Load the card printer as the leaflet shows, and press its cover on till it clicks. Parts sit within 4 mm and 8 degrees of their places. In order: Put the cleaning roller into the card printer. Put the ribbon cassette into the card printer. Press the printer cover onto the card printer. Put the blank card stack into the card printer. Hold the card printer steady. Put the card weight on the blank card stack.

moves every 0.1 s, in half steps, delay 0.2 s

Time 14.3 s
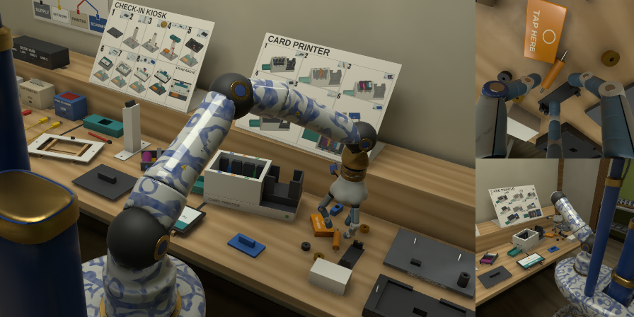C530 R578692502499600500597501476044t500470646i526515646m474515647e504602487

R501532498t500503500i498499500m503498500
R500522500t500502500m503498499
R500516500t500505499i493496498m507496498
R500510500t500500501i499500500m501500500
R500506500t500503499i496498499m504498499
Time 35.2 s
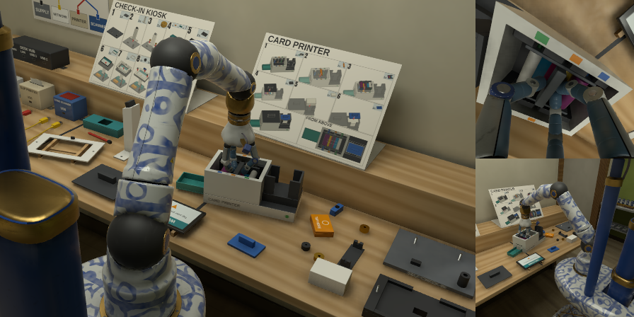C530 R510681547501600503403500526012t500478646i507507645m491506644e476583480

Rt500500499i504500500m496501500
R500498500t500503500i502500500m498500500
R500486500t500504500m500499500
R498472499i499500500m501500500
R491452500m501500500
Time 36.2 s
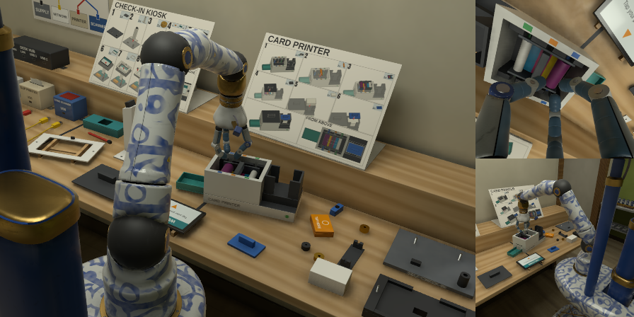C530 R501668548502600503405500531025t500476646i515510645m483510645e472579476

R376508514499568502500t500499501
R379516513499576502500m498501501
R377524512499580502500i501500500
R377526512501580503500e432520511
R379528513501580503500
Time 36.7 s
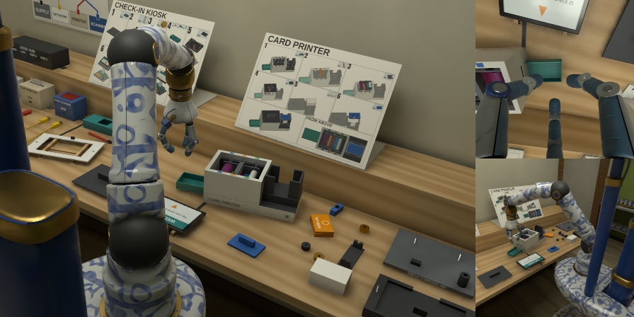C530 R468669551502600501438501579039t500472647i523514647m476514646e457579475

R380528514501580503500
R379530513501582503500
R380530512503580504500
R395530509504570502500
R417532507502560501500
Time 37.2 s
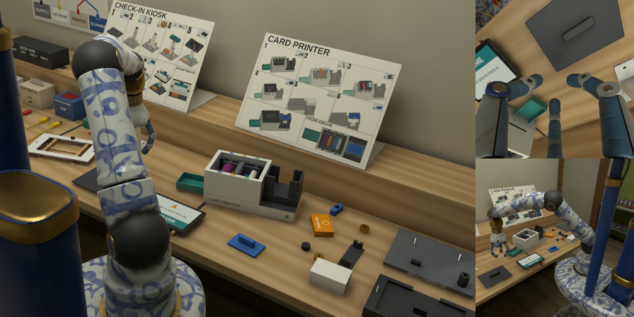C530 R435677554501600499509501600039t500472647i524514646m476514647e439586479

R442530507501544503500
R468526505501528503500
R488514500
R497504501
R500500500502500501500
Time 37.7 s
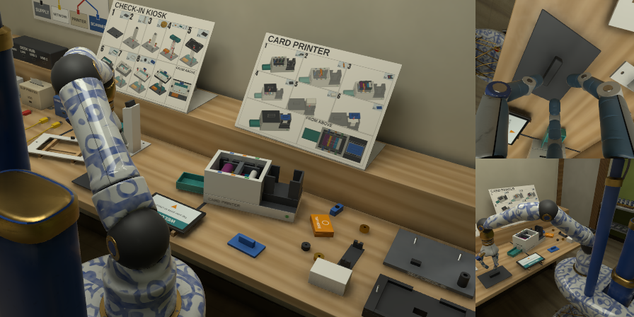C530 R419685556501600499550500587039t500472647i524514646m476514647e428595481

hold
hold
R501510498
R504522497
R504534497
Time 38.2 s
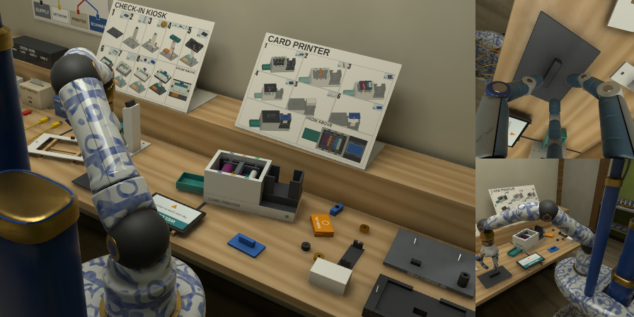C530 R418685556500600500550500587039t500472647i524514646m476514647e428595481

R504542497t500503500i498499500m502499500e489516508
R504542497t500506500i496498500m504497500
R501534498
R500524500t500506500i496498500m504497500
R500514500t500506500i496498500m505498500
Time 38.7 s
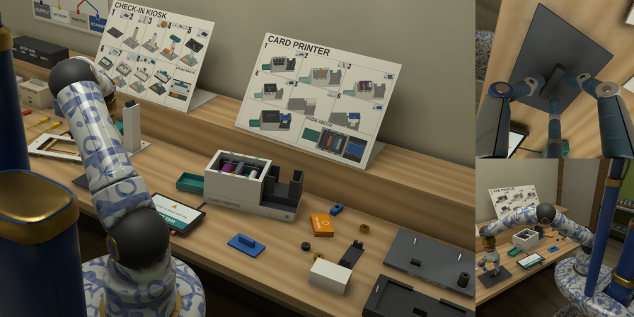C530 R419695555500600500550500587033t500476647i522513646m478512647e426598482

Rt500505500i496498500m505498500
Rt500500499i496498500m505498500
Rt500499499i496497500m500499500
Ri495497500
Ri495497500
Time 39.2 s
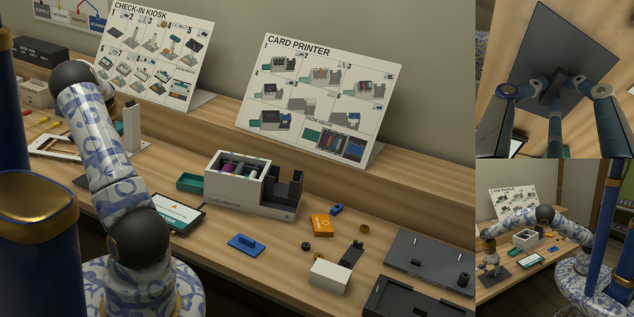C530 R419698555500600500550500587024t500480647i517511647m484510647e425599483

Ri495496500
Ri494496499
Ri494495499
Ri496496499
Rt500509497i489492494m511494495
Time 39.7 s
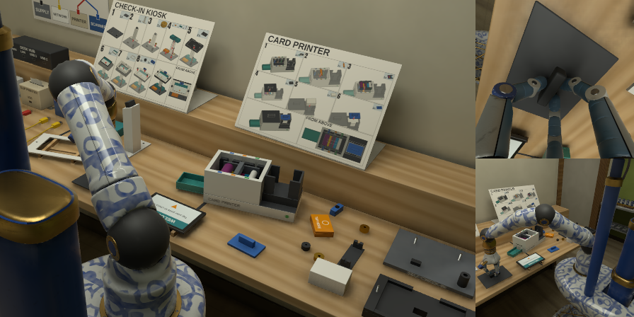C530 R419698555500600500550500587021t500479647i512508648m482510647e425599483

Rt500517492i480487486m520489488
Rt500523488i474483479m525486483
R500500500i480483482m517487488
Rt500523488i482483484m513487491
R500498500t500522488i483482484
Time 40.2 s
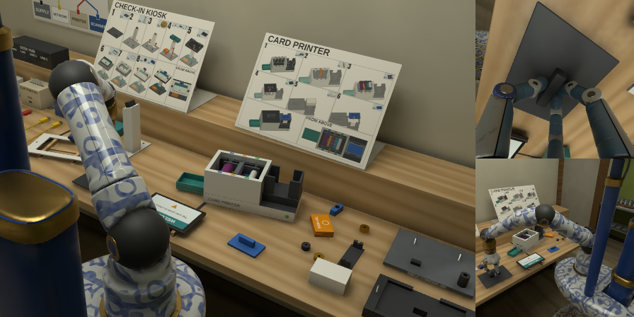C530 R419698555500600500550500587009t500481646i504507645m493507642e425599483

R500490500t500521489
R501478498i484481484m512486490
R503460499
R508444498
R525432496t500522489i485480485m511486491
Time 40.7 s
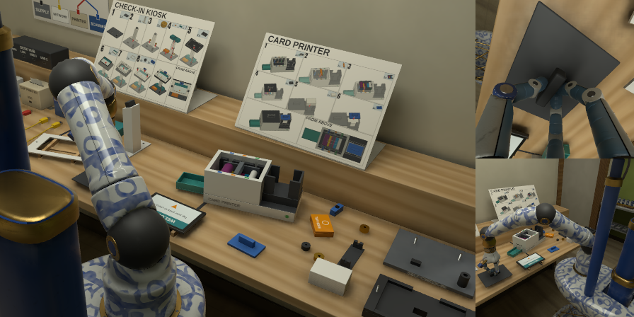C530 R419695555500600500550500587009t500481646i505507645m493507643e426598483

R545426493
R572428489498498499500
R595434484498496499500t500523487i486480485m509486491
R608440482497494501500e546464482
R610442483496490500500
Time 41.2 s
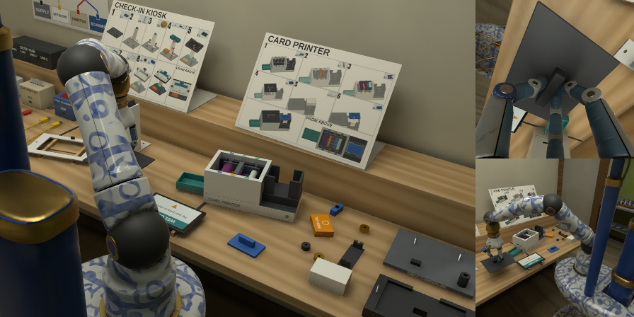C530 R431677553500600500549500587009t500480647i505506645m493506643e433589477

R613446482496488498500t500524487i487479485m508486492
R614454480496490498500
R619468478494490499500i487479486m507486493
R621482479494488499500
R624492481496488498500
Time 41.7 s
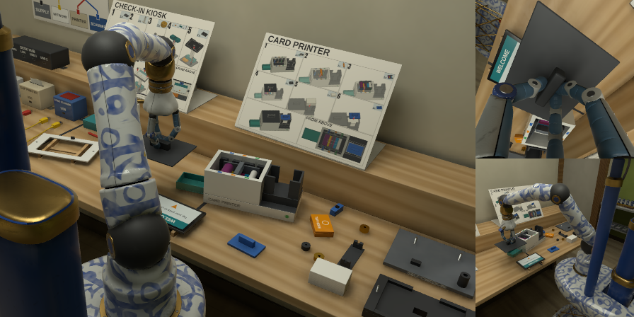C530 R461663548500600498541502591009t500480646i505506645m493506643e446580473

R622494480496490498500i489479486m506486493e539500512
R621496479496490498500e539504517
R614500480496488498500t500525486i489478486m505486493e541508518
R599508481496490498500e536510517
R576516487498492499500i490478487m504485494e529512518
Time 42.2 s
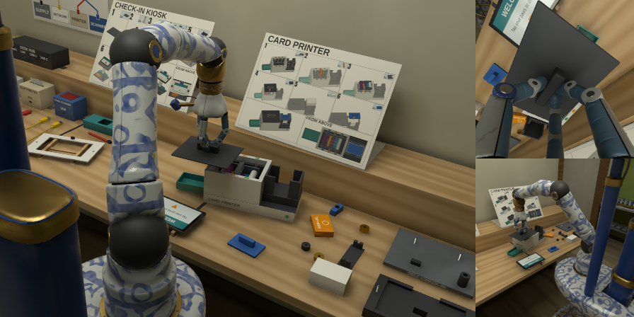C530 R494661543501600494531505595009t500480646i505506645m492506643e458579475

R548520492498494499500
R525520496
R510512499501498498500
hold
hold
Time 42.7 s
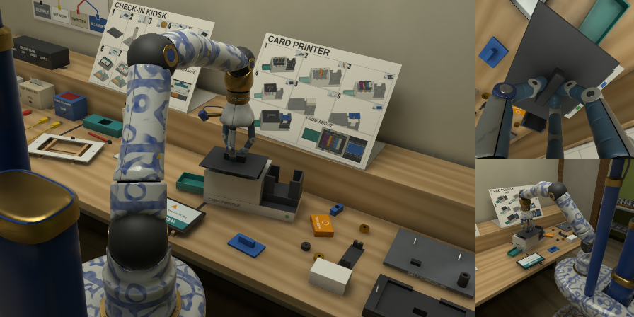C530 R509666540501600493525507597009t500480646i505506645m492505643e465582480

hold
R505500512496500498500
R510502524495498497500
R512510532494496499500
R512512532494496499500t500526485i490479487m503485494
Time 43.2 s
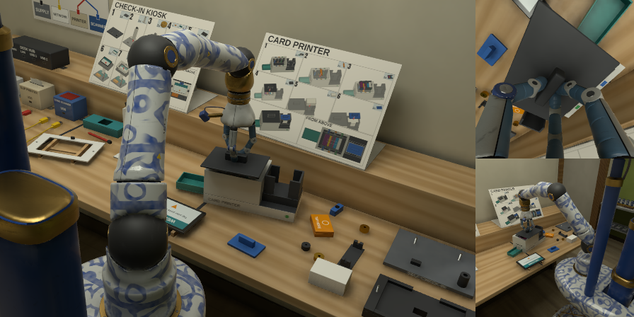C530 R510666542503600492525507597009t500480646i505506645m492505643e465583481

R510514524496498498500
R504514514
R502510505
R498508504
R496506503501500503500
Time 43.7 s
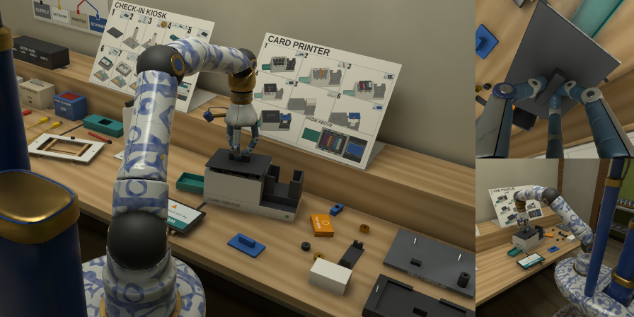C530 R512670548504599488523511597009t500480646i505506645m492505643e468590489

R498504504
R502502505503500504500
R503502506503500504500
R504502502504500502500
R501504498505500498500i491479488m503485495
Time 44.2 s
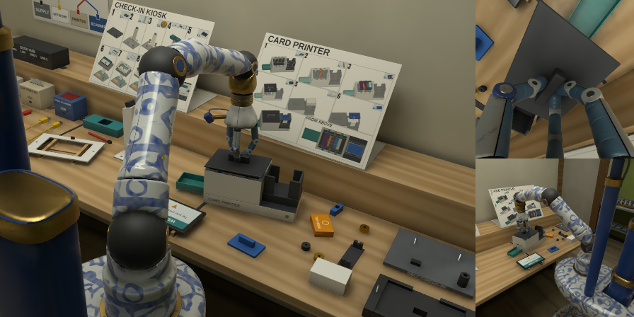C530 R512671550502599490523510597009t500480646i505506645m492505643e469591489

R500504496506500497500
R500504496505500498500
hold
R499502497
R501502498500500500500
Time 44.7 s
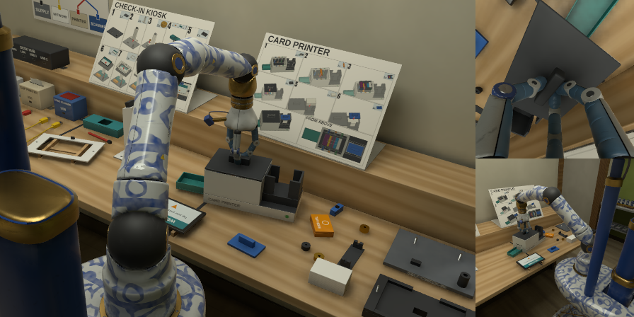C530 R512672549502600494523505597009t500479646i504505645m492505643e468589487

hold
Rt500536475i487478484m508483491
R501506498t500542467i478474474m518479482
R500512500t500540469i477473472m519478481
R500516500t500537472i477472472
R500522500m518477482
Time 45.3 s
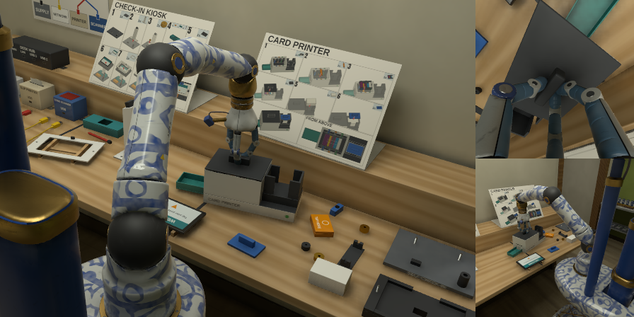C530 R512672549502600495522505597008t500480646i504506645m492505643e468588487

R500524500i478472473m517477482
R501524498t500534479i468478465m530482470
R501524498
R500522500
R500512500m529481471
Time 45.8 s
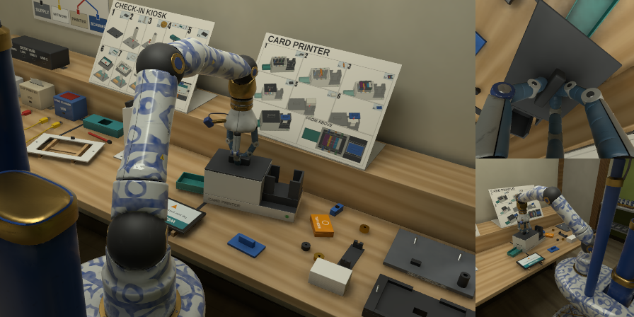C530 R512673549503600495522504597008t500481645i503506644m493506642e468588487

R500504500
R502498501
R502492501
R502490501
R502488501
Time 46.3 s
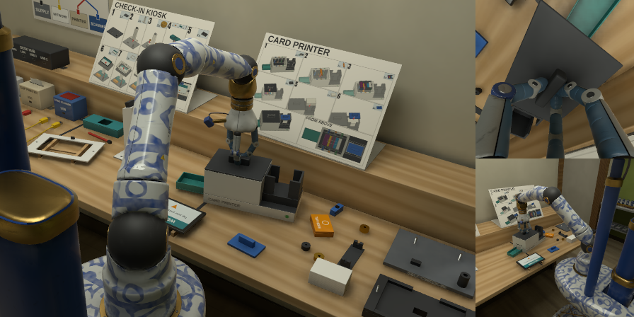C530 R512673549502600494522505597008t500481645i503507644m493507642e468589487

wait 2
R500492500t500518491i482487485m517489487
Rt500500499i499500500m501500500
R502494501t500499500i501500500m499500500
Rt500499500i501500500m499501500
R500498500t500499499i501500499m499501499
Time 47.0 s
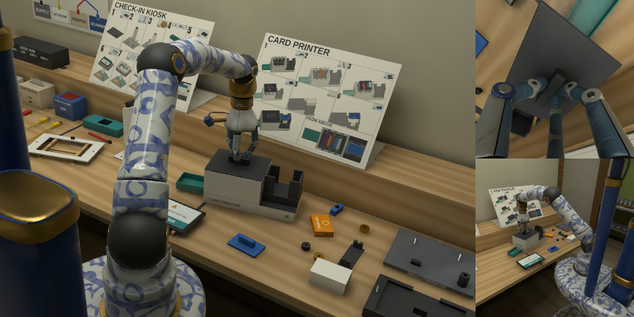C530 R512672549502600494522505597011t500479646i504508645m492507644e468588487

Rt500499499i501501499m498501499
Rt500495500i509503500m493503501
Rt500494501i514504501m491503503
Rt500496501m492503503
Rt500500501i508502501m494502502
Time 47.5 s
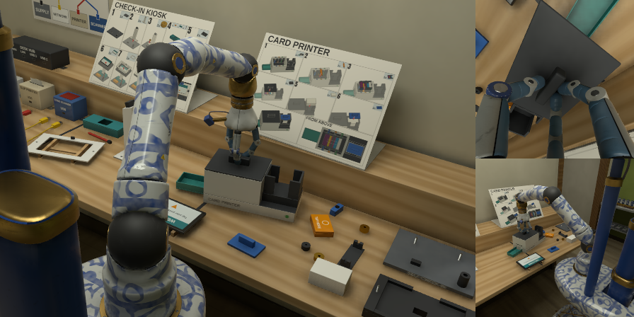C530 R512672549502600494523505597020t500475645i510510645m487509643e468588487

R500492500t500503500i504501501
R501478498t500504500
R505460491
R513444480
R531448456500502500500t500494500i506503500m493504500e503472470
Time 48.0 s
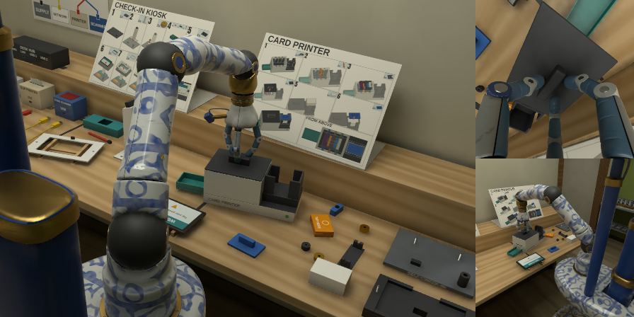C530 R512669549502600494522505597032t500475646i520512646m480512646e468588486

R553470424500504500500t500488500i511506500m488506500
R567494402502506501500t500483500i515508500m485509500
R572512393502508501500t500482500i516509500m484509500
R571522395500508500500t500482500i516509500m484509500
R573528396500510500500t500486500i513508500m487507500
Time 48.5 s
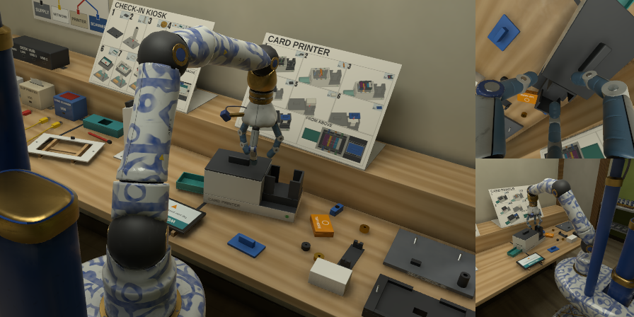C530 R524661531502600496526503597059t500462646i532519647m468519646e471579476

R573530396500510500500
R571532395502510501500e528494481
R570530397502510501500i502501500m498501500
R571532395500510500500
R571532395500510500500
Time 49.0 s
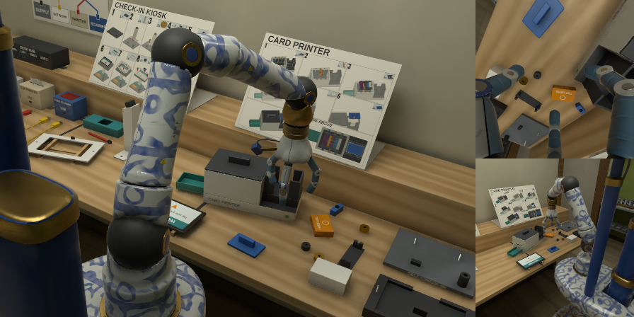C530 R544669503500600498534502594093t500445646i547527647m453527646e479575467

R571532395501510498500
R565534401501510498500
R556534414501508498500
R543532437501506498500e540518501
R527530460e527518508
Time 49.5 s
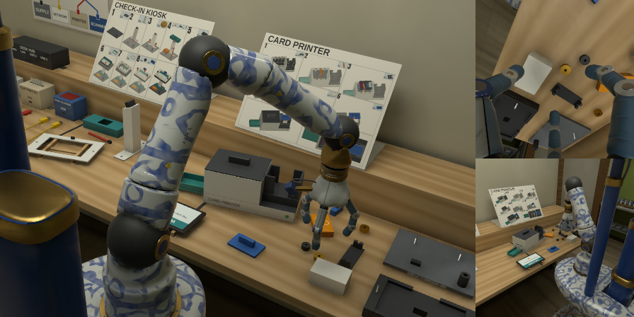C530 R562678476500600499542501591094t500445646i547528647m453527646e491576464

R512520482500502500500
R504508493
hold
hold
hold
